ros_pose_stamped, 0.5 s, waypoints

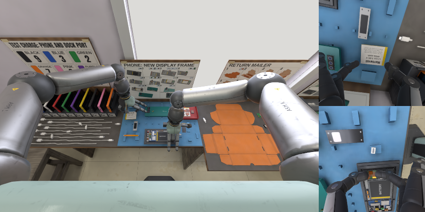R 432 -77 10, 0 0 -100, -100 1 0, 13, tips 0 -16 128, 23 98 133, 0 14 130, -23 102 129. L 574 191 49, 0 0 -100, -10 100 0, 61, tips 0 40 145, 23 -103 129, 0 -38 147, -23 -103 129. Base. Head 0 54. Camera 129 1 720, 59 0 -81, 0 -100 0
right_pose: {position: {x: 0.4322, y: -0.0767, z: 0.0105}, orientation: {x: -0.705, y: 0.709, z: 0.002, w: 0.000}}
right_gripper: {position: 0.0128}
right_thumb: {thumb_x: 0.0000, thumb_y: -0.0161, thumb_z: 0.1285}
right_index: {index_x: 0.0230, index_y: 0.0983, index_z: 0.1329}
right_middle: {middle_x: 0.0000, middle_y: 0.0144, middle_z: 0.1302}
right_ring: {ring_x: -0.0230, ring_y: 0.1024, ring_z: 0.1294}
left_pose: {position: {x: 0.5739, y: 0.1908, z: 0.0492}, orientation: {x: 0.048, y: -0.999, z: 0.000, w: 0.001}}
left_gripper: {position: 0.0607}
left_thumb: {thumb_x: 0.0000, thumb_y: 0.0404, thumb_z: 0.1452}
left_index: {index_x: 0.0230, index_y: -0.1029, index_z: 0.1287}
left_middle: {middle_x: 0.0000, middle_y: -0.0380, middle_z: 0.1465}
left_ring: {ring_x: -0.0230, ring_y: -0.1025, ring_z: 0.1291}
base: {forward: 0.0000, left: 0.0000, turn_left: 0.000}
head: {pan: -0.001, tilt: 0.941}

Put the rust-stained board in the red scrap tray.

right_pose: {position: {x: 0.4323, y: -0.0770, z: 0.0092}, orientation: {x: -0.705, y: 0.710, z: 0.002, w: 0.000}}
right_gripper: {position: 0.0001}
right_thumb: {thumb_x: 0.0000, thumb_y: -0.0125, thumb_z: 0.1294}
right_index: {index_x: 0.0230, index_y: 0.1019, index_z: 0.1296}
right_middle: {middle_x: 0.0000, middle_y: 0.0062, middle_z: 0.1310}
right_ring: {ring_x: -0.0230, ring_y: 0.1015, ring_z: 0.1295}
left_pose: {position: {x: 0.5741, y: 0.1910, z: 0.0497}, orientation: {x: 0.048, y: -0.999, z: 0.001, w: 0.002}}
left_gripper: {position: 0.0608}
left_thumb: {thumb_x: 0.0000, thumb_y: 0.0397, thumb_z: 0.1452}
left_index: {index_x: 0.0230, index_y: -0.1025, index_z: 0.1283}
left_middle: {middle_x: 0.0000, middle_y: -0.0386, middle_z: 0.1463}
left_ring: {ring_x: -0.0230, ring_y: -0.1024, ring_z: 0.1292}
base: {forward: 0.0001, left: 0.0002, turn_left: 0.000}
head: {pan: 0.002, tilt: 0.941}
